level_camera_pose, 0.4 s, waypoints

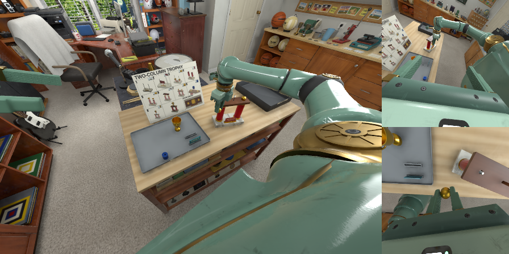R 143 433 499, -1 100 0, 71 1 70, 23. L -268 131 203, 85 37 39, 47 -15 -87, 110. Camera 619, 0 76 65, 100 0 0
R536608375499600500571501570023 L433533301585537539547485413110

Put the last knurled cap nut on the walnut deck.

R552600386500600500571500570000 L433533301584537539547485413110
